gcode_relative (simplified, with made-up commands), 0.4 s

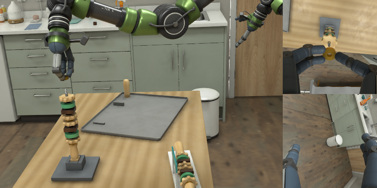R 496 -230 240, 83 -12 -54, 38 -58 72, 126, tips 0 -75 146, 12 74 147, -12 74 147. L 316 854 315, 0 0 -100, -70 71 0, 17, tips 0 18 128, 12 -16 130, -12 -16 131. Base. Camera -695 1393 675, 72 -59 -35, -65 -76 -6

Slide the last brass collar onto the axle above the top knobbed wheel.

T2 G91 G1 X0.2 Y-0.5 Z-19.1 A0.0 B0.0 C0.0 S2.2
